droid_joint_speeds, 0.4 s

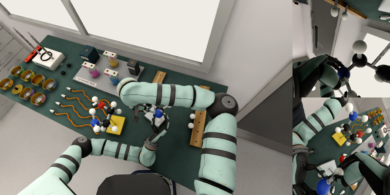R joints 86 41 -61 109 122 -122 53, 418 -79 222, -2 -57 -82, 37 76 -54, 18, tips 13 26 103, 16 56 106, 3 56 105. L joints 58 9 -95 91 -49 -98 43, 403 -126 184, 83 15 54, -5 98 -20, 27, tips 13 -27 102, 21 -67 106, 3 -68 106. Torso joints 290. Base. Camera 148 -155 850, 46 10 -88, -2 -99 -13

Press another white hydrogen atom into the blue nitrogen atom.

[-0.01, 0.01, 0.00, 0.02, 0.00, 0.00, 0.00, 0.97, 0.002, 0.007, -0.004, 0.000, -0.004, -0.006, 0.000, 0.000, 0.000, 0.01, 0.04, -0.01, 0.04, -0.01, 0.03, 0.03, 0.85, 0.001, -0.010, -0.006, 0.000, 0.009, -0.007, 0.000, 0.003, -0.004, 0.000, 0.000, 0.000, 0.000]
